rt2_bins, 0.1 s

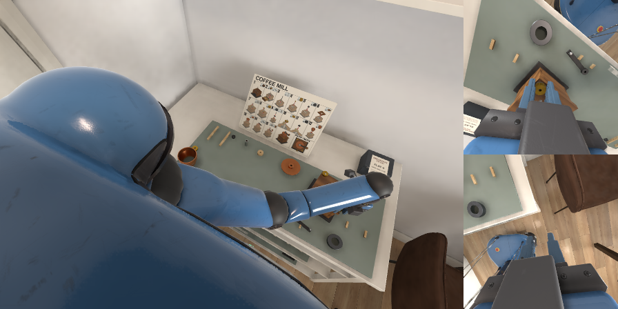R 366 -404 173, 26 2 -97, 9 -100 0, 28. L 531 -102 138, -1 0 -100, -55 84 1, 24. Base. Camera 80 47 882, 40 37 -84, 67 -74 0

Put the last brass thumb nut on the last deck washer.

0 128 128 128 128 128 128 178 127 129 128 128 128 85 204 128 128 128
